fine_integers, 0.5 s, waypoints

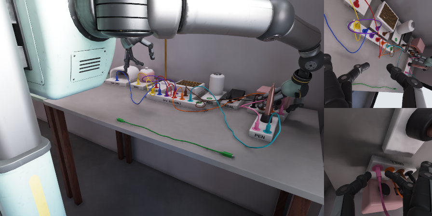R 703 -518 835, 31 22 -92, -32 94 12, 31, tips 0 -25 145, 23 97 134, 0 24 147, -23 100 132. L 481 32 1023, 45 -33 -83, 30 -82 49, 39, tips 0 30 145, 23 -102 130, 0 -28 147, -23 -103 129. Base. Camera -255 -529 1180, 77 50 -39, 54 -84 -1
70284,-51848,83475,-4253,27474,2484,3068,0,-2467,14497,2303,9717,13399,0,2371,14681,-2303,10001,13152,48099,3237,102286,25873,5660,5384,3940,0,2954,14504,2303,-10195,12955,0,-2756,14676,-2303,-10251,12918,0,0,0

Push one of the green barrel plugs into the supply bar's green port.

70145,-52258,86222,-4257,27473,2478,2767,0,-2360,14494,2303,10308,12924,0,2177,14673,-2303,10279,12872,48104,3245,102277,25873,5660,5383,3947,0,2967,14513,2303,-10159,12987,0,-2758,14669,-2303,-10294,12950,-3,2,4
